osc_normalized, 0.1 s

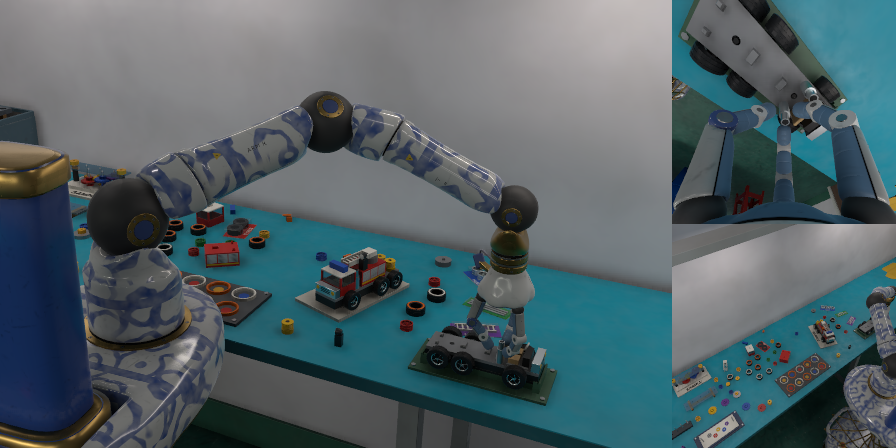R 372 -507 78, 5 -2 -100, 16 -99 3, 24, tips 0 -19 146, 18 10 146, -18 10 146. Base. Camera -778 -595 757, 87 30 -39, 33 -94 2

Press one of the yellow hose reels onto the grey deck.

[0.000, 0.000, 0.038, 0.000, 0.000, 0.000, 0.65, 0.000, -0.005, 0.006, 0.000, 0.000, 0.000, 0.000, 0.000, 0.000, 0.000, 0.000, 0.000]
